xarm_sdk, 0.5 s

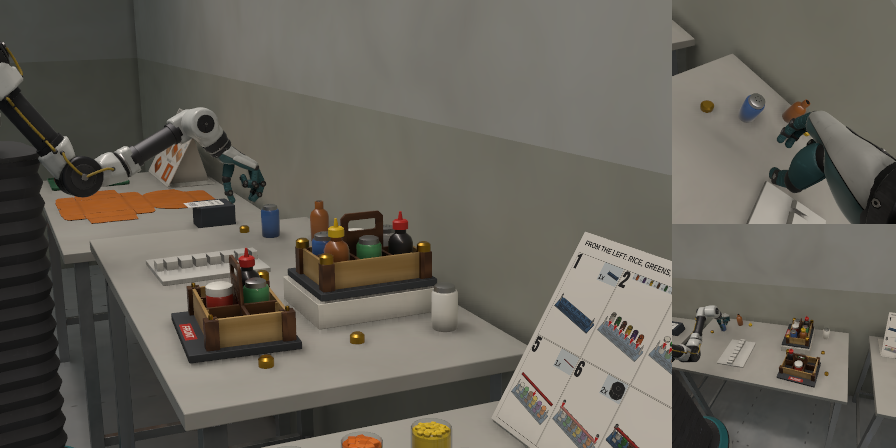R 585 -283 982, 0 0 -100, 99 -12 0, 39, tips 15 20 124, 24 73 126, 6 74 125, -10 41 66, -21 39 60. Base. Camera -455 -2311 1431, 53 82 -23, 83 -55 -2
arm.set_servo_cartesian([584.7, -283.2, 981.7, -179.8, 0.1, 83.1])
arm.set_gripper_position(343)
arm.move_thumb(14.7, 19.8, 124.5)
arm.move_index(24.1, 73.2, 125.8)
arm.move_middle(6.2, 73.9, 124.9)
arm.move_ring(-9.6, 40.6, 66.3)
arm.move_little(-21.3, 38.6, 59.6)
base.move(0.0, 0.0, 0.0)

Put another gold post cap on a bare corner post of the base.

arm.set_servo_cartesian([649.3, -154.6, 952.5, -180.1, -0.2, 105.0])
arm.move_thumb(14.7, 19.9, 124.5)
arm.move_index(24.2, 73.2, 125.8)
arm.move_middle(6.1, 73.9, 124.9)
arm.move_ring(-9.6, 40.6, 66.4)
arm.move_little(-20.5, 38.2, 58.7)
base.move(0.0, 0.3, 0.0)
